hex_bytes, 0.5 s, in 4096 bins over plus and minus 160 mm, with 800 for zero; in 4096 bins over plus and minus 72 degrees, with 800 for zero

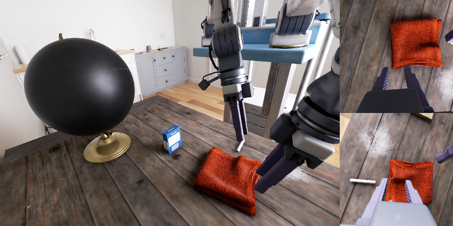R 175 269 359, 14 94 -31, -57 -18 -80, 36. L 158 275 216, -28 95 16, 50 0 87, 32. Camera 381, -4 46 88, 100 9 0

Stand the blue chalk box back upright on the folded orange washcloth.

7488297A47F07B78D18268318A080E8157DD7719A9
